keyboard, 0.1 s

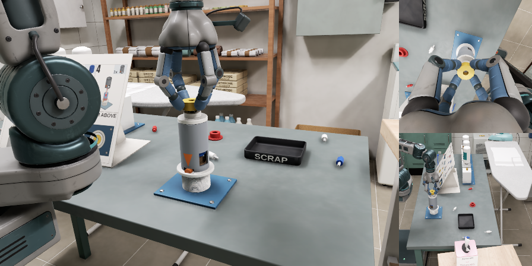R -21 133 573, 0 100 0, -84 0 -54, 34, tips 0 -26 157, 26 0 157, 0 27 158, -27 0 157. Base. Camera 328, -2 33 94, 100 5 0

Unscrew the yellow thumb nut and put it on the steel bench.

> e1 z4 thumb 0 -2 0 index 3 0 0 middle 0 3 0 ring -2 0 0
